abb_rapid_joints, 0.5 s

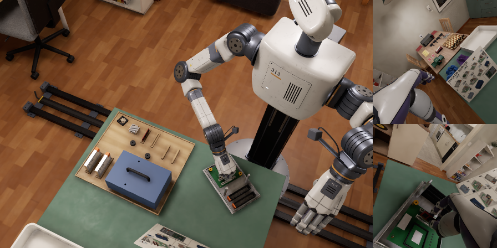R joints 13 37 -57 115 39 -50 -14, 346 -35 55, 3 5 -100, 35 94 6, 0, tips 15 40 123, 24 54 125, 1 52 124, -10 43 56, -22 42 51. L joints 109 54 -66 104 82 -101 47, 522 259 603, 0 0 -100, -100 0 0, 96, tips 15 12 123, 21 -106 124, 4 -106 125, -13 -107 122, -28 -104 102. Torso joints 783. Base. Camera 954 171 1487, -42 -30 -86, -62 79 3
T_ROB_R: MoveAbsJ [13.1,37.3,-56.8,115.1,38.8,-49.9,-13.5], vmax, fine, tool0;
T_ROB_R: g_MoveTo 0.0;
T_ROB_R: Set_thumb [15.2,39.9,123.5];
T_ROB_R: Set_index [23.9,54.0,125.2];
T_ROB_R: Set_middle [1.4,51.9,124.0];
T_ROB_R: Set_ring [-10.1,43.1,55.6];
T_ROB_R: Set_little [-21.9,41.8,50.6];
T_ROB_L: MoveAbsJ [108.8,54.0,-65.8,103.7,81.8,-101.5,46.7], vmax, fine, tool0;
T_ROB_L: g_MoveTo 96.0;
T_ROB_L: Set_thumb [15.1,12.0,123.1];
T_ROB_L: Set_index [21.1,-105.7,124.2];
T_ROB_L: Set_middle [4.0,-106.2,125.3];
T_ROB_L: Set_ring [-12.5,-106.9,121.5];
T_ROB_L: Set_little [-28.1,-104.4,102.2];
Set_torso [783.3];
Set_base [0.0,0.0,0.0];

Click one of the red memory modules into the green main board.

T_ROB_R: MoveAbsJ [13.7,38.2,-57.6,114.5,41.1,-47.5,-16.6], vmax, fine, tool0;
T_ROB_R: Set_thumb [19.2,71.3,106.5];
T_ROB_R: Set_index [19.7,37.1,117.0];
T_ROB_R: Set_middle [5.3,39.6,116.7];
T_ROB_R: Set_ring [-10.6,42.7,55.6];
T_ROB_R: Set_little [-21.5,41.8,50.5];
Set_base [-0.1,0.1,0.0];
